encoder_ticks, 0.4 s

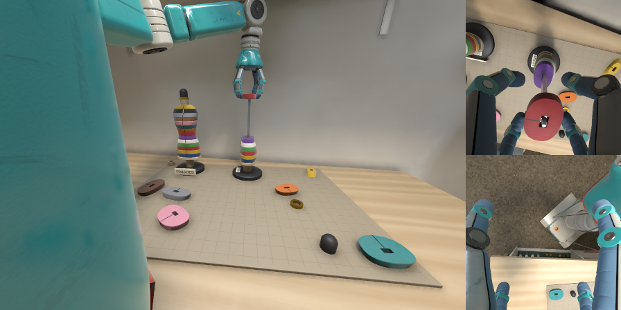R joints 138 63 -99 99 -35 113 147, 312 -222 439, -28 -20 -94, -9 98 -19, 126, tips 0 -73 123, 72 0 123, 0 72 123, -72 0 123. L joints 82 81 -61 74 -86 104 30, 491 515 289, 2 6 -100, 95 30 4, 59, tips 0 35 123, 35 0 123, 0 -37 123, -37 0 123. Torso joints 444. Base. Head 56 18. Camera 130 77 260, 54 78 -31, 82 -57 0
3622,2761,918,3174,1647,3328,3726,126,0,-73,123,72,0,123,0,72,123,-72,0,123,2979,2969,1352,2890,1070,3235,2384,59,0,35,123,35,0,123,0,-37,123,-37,0,123,444,0,0,2048,2680,2256

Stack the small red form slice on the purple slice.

3622,2760,918,3174,1647,3328,3726,126,0,-73,123,72,0,123,0,72,123,-72,0,123,2943,2942,1358,2797,1135,3240,2327,44,0,35,123,36,0,124,0,-16,117,-18,0,117,444,0,0,2048,2678,2256
